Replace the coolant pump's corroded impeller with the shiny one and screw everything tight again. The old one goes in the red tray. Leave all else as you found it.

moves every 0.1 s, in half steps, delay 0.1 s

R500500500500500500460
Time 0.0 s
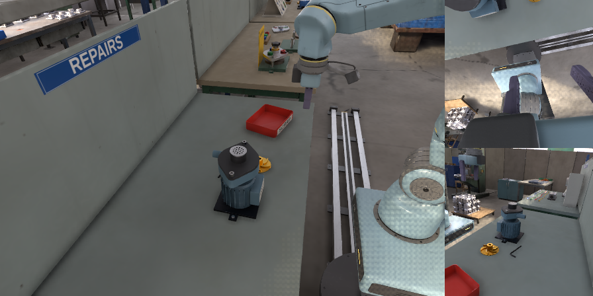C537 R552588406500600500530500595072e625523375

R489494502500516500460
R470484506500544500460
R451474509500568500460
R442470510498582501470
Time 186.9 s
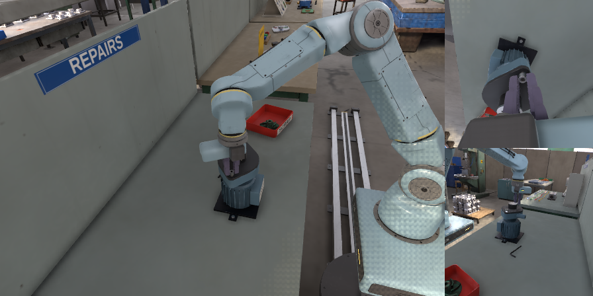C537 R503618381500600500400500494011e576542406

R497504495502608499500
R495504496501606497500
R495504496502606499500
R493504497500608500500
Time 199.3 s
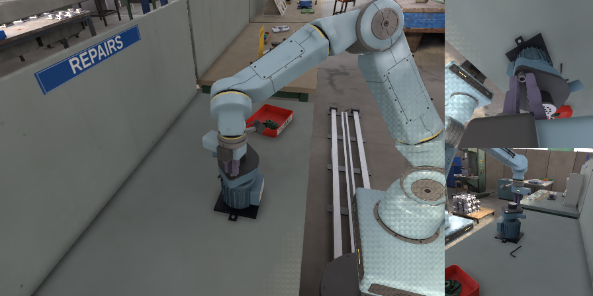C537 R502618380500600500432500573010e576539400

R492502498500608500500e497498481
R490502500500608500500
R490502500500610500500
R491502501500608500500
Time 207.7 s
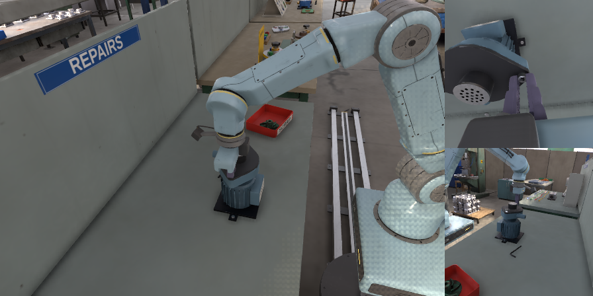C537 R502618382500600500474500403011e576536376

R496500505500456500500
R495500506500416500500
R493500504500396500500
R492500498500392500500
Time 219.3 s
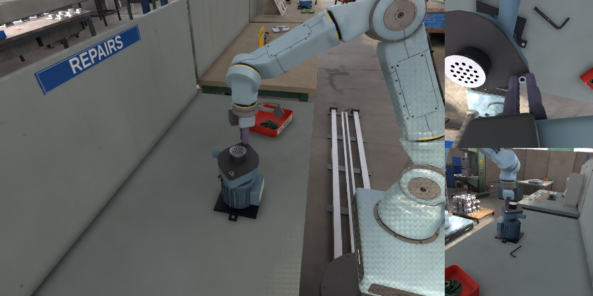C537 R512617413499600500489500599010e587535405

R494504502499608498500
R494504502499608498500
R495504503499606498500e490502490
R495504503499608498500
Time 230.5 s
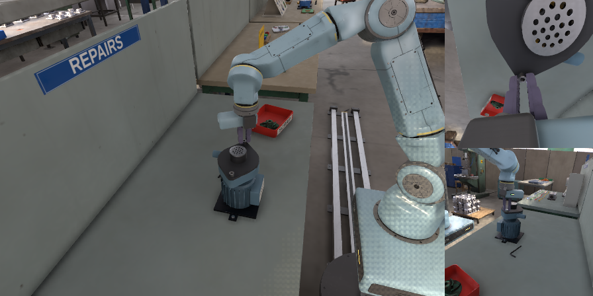C537 R513618414500600500400500491011e589538415

R498500494499602498497e495492479
R497500495500606500497
R497500495500606500497
R495500496499606498497
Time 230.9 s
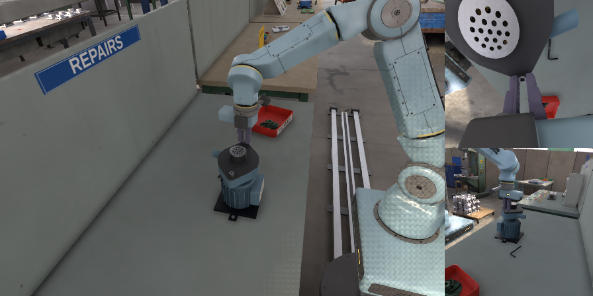C537 R513618413500600500424500565010e588536409

R495500496499606498497
R493500497499604498500
R494500499499604498500
R493500500502606499500
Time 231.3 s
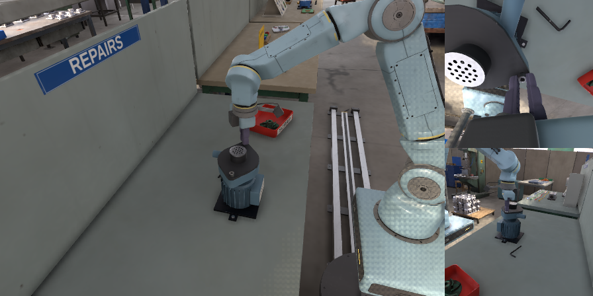C537 R512618413500600499493501600011e586535404

R493500500502608499500e492500484
R494500502499606498500
R495500503497606499500
R495502503500604500500
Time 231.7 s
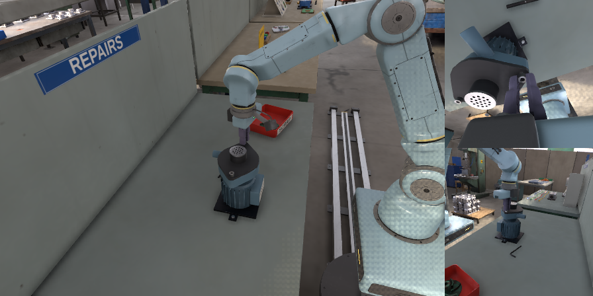C537 R511618413500600500568500573011e585535400

R496502505500606500500
R496502505499606498500
R497502507499608498500
R499502506500606500500
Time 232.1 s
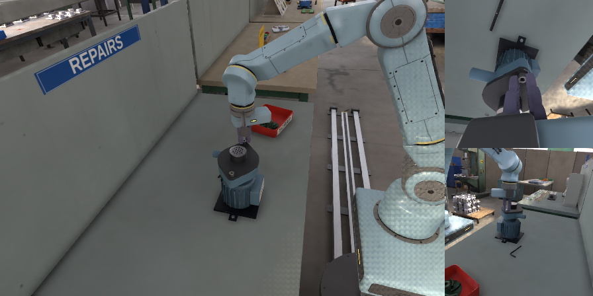C537 R511618414500600500599500511011e583535397

R499502506500604500500
R501502504500604500500e496500491
R502500506500606500500
R503500505500608500500
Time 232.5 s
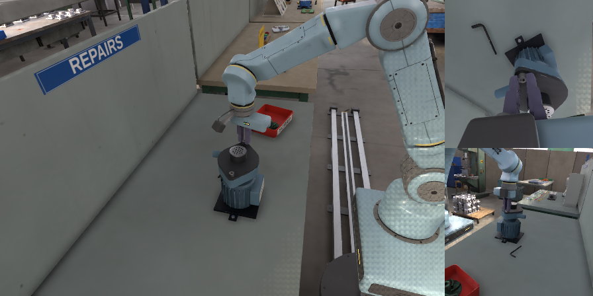C537 R511618415500600500570500429011e582535393

R504500502500606500500
R504500502500604500500
R506500501500606500500
R504500499500606500500
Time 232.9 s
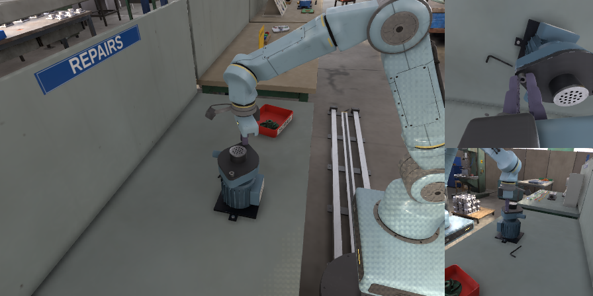C537 R512618415500600500497500400011e581534388

R504500499500586500500
R502500499500544500500
R500500500500512500500
hold
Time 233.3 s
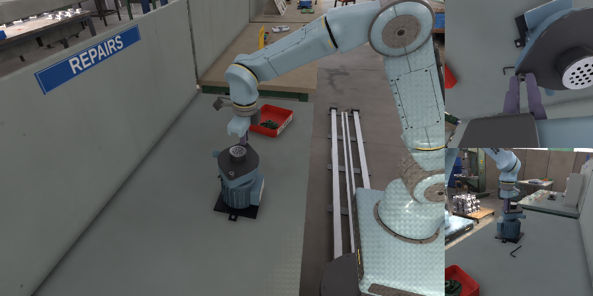C537 R513618415500600500458500409010e581534386

hold
R500500500500500500510
R499500503500492500509
R499500506500456500500
R497500509500418500500
R494500509500398500500
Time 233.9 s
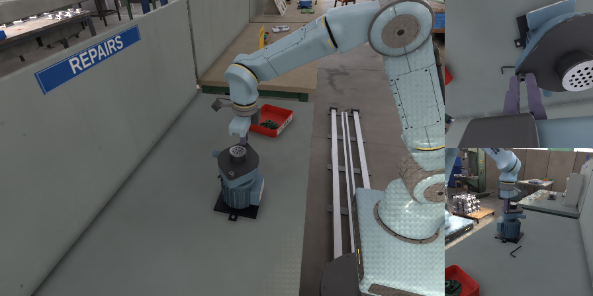C537 R512618415500600500480500402011e581534388

R492500503500392500500e502504528
R491500497500392500500
R491500497500390500500
R493500493500390500500
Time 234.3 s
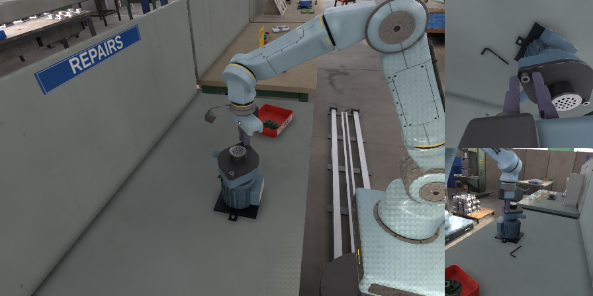C537 R511618416500600500558500418020e581535393

R494502492500390500500
R496502491500390500500
R499500491500392500500
R502500492500392500500
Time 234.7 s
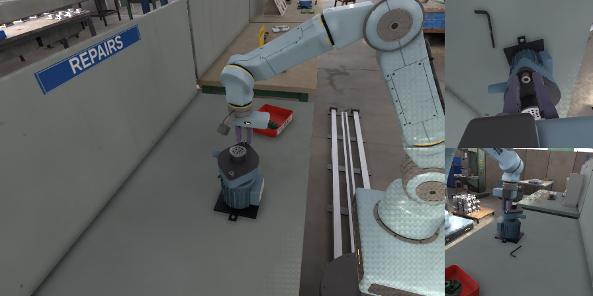C537 R509618414500600500599500488020e582536396

R502500492501392502500
R503500491500392500500
R506500491500390500500e510500522
R505500494500392500500
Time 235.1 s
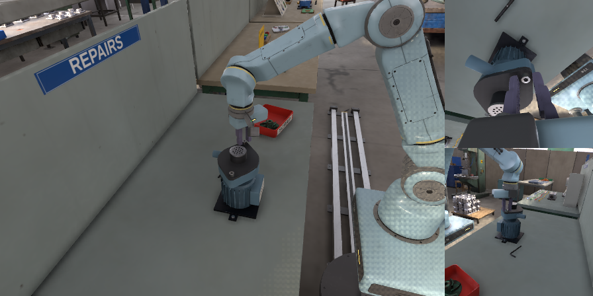C537 R510618412500600500576500565020e584535400

R508500497499392503500
R509500496499396503500
R509500499501396502500
R508498502501396502500
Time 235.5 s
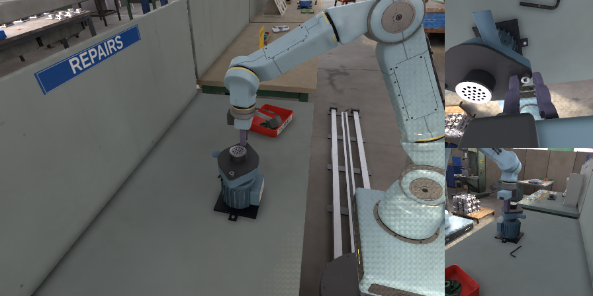C537 R512618411500600500515500599020e586535403

R509500503500394500500
R508500504500396500500
R506500505501398502500e511504527
R507500507501396502500e511506531
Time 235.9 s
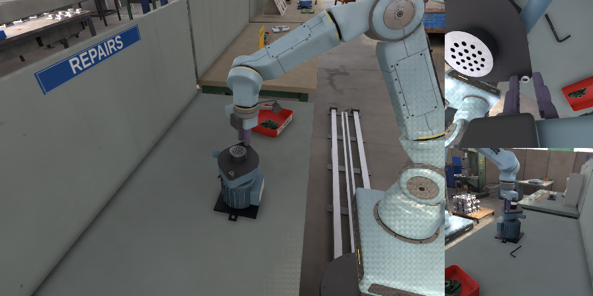C537 R513618412500600500432500574020e588536409

R504500507500398500500
R498500508500396500500
R496500508499410503488
R496500505498448501500
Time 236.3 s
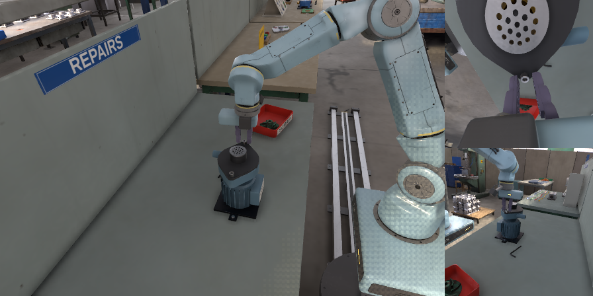C537 R514618414500600500400500505019e589538415

R497500499500498500500
R498500497500552500500
R498500494500590500500
R497500495499606498496
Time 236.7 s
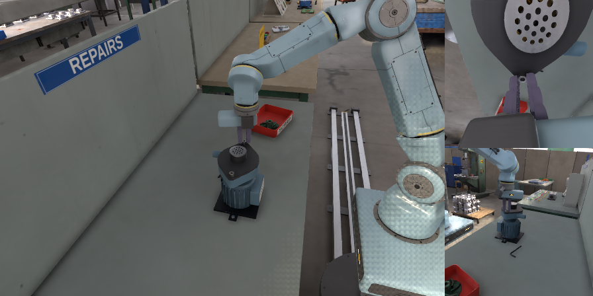C537 R513618414500600500402500517011e589537412

R497500495499608498500
R496500498502606499500
R496500498502606499500e494496480
R494500499499606498500
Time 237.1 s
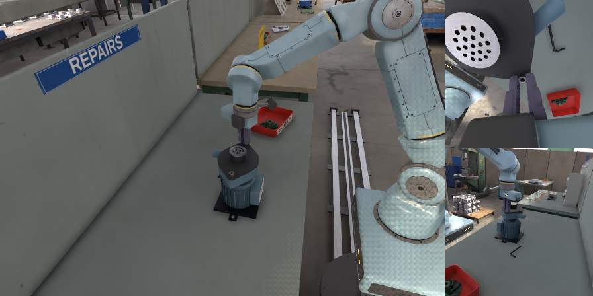C537 R513618413500600500445500584011e587536407

R494500499499606498500
R496500501501606497500
R494500502500606500500
R495500503500604500500
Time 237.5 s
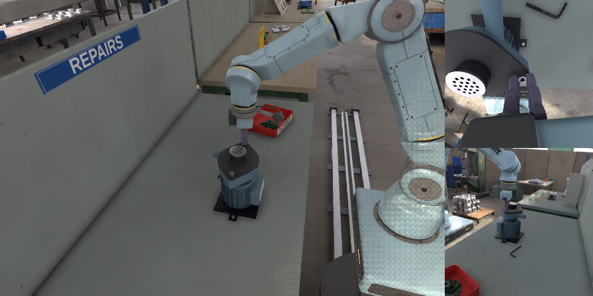C537 R512618413500600500523500597010e585535402

R495500503499604498500
R495500503499606498500
R496500505499606498500
R498500504499606498500e493500490
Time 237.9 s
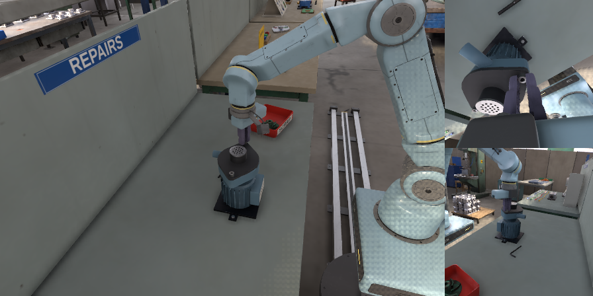C537 R511618413500600500586500551010e583535398

R499500506500606500500
R499500506500604500500
R501500504499606498500
R502500506499608498500
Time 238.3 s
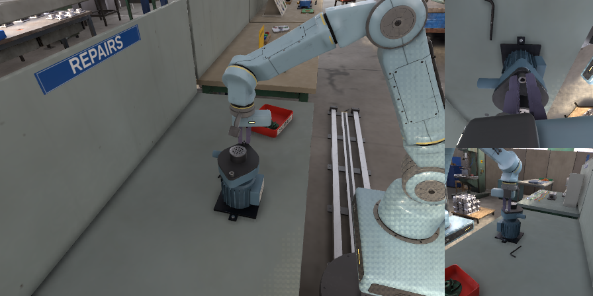C537 R511618414500600500599500484010e583535395

R503500505500606500500
R503500505500606500500
R502500503500606500500
R504500502500608500500e498500487
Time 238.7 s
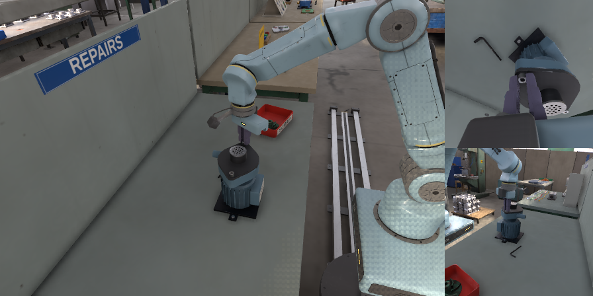C537 R511618415500600500547500412011e581535390

R504500502500606500500
R504500499500606500500
R504500499500602500500
R503500501500568500500
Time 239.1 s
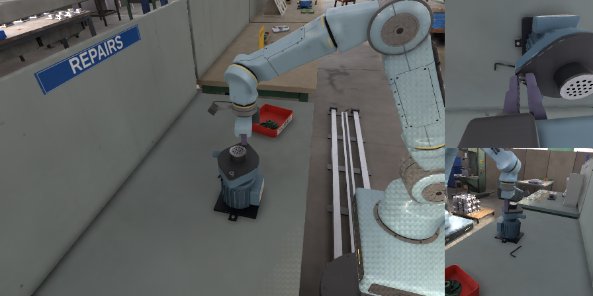C537 R513618415500600500469500405010e581534386

R500500500500528500500
hold
hold
R499500503500498500510
